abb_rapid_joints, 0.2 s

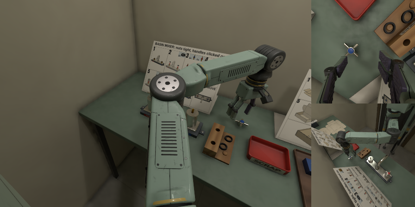R joints -37 103 86 78 79 97 94, 815 -27 88, 1 0 -100, -70 71 0, 69. Torso joints 582. Base. Head 31 40. Camera 229 44 522, 66 40 -64, 52 -86 0
MoveAbsJ [-37.5,102.9,85.5,78.3,78.6,96.6,93.6], vmax, fine, tool0;
g_MoveTo 69.0;
Set_torso [582.3];
Set_base [0.0,0.0,0.0];
Set_head [31.2,39.6];

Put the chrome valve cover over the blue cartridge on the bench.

MoveAbsJ [-45.0,104.3,82.9,84.2,76.6,98.2,94.5], vmax, fine, tool0;
Set_base [0.0,0.1,0.0];
